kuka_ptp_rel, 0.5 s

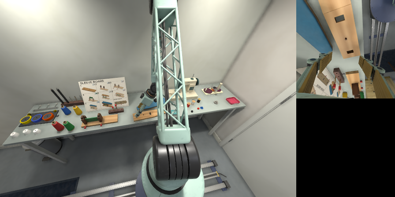R joints 49 47 140 -73 -29 -6, 476 -278 83, 37 28 -89, -48 87 8, 102. Torso joints 218. Base. Camera 30 145 850, 44 -56 -70, -79 -61 0

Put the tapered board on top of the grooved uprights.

PTP_REL {A1 11.28, A2 3.68, A3 -6.94, A4 -31.92, A5 -4.83, A6 -0.33}
